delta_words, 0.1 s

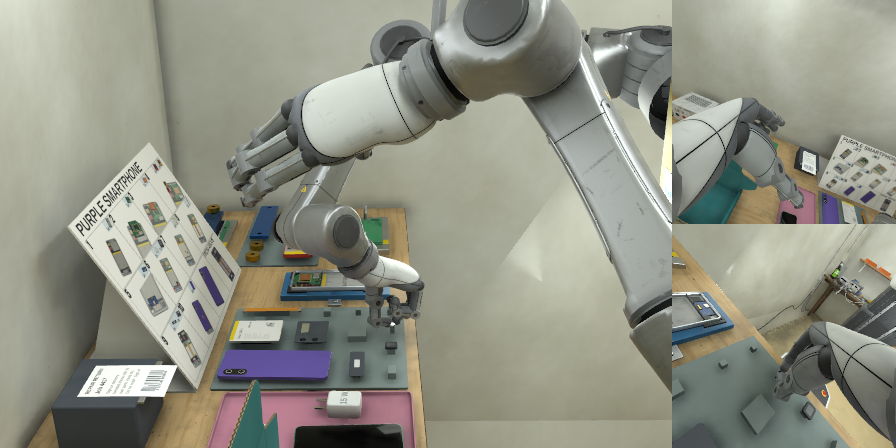R 67 631 1167, -1 99 12, 93 -3 37, 0, tips 18 42 123, 19 61 125, 7 47 75, -10 44 67. L -38 212 720, -33 62 71, 89 -5 46, 104, tips 9 10 133, 25 -112 135, 7 -113 135, -11 -113 131. Base. Camera 653, -1 36 93, 100 4 0

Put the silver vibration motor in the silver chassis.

R up 9t501506498i501494497m500500497r500500498 L right 0 tipaway 0 B500500500
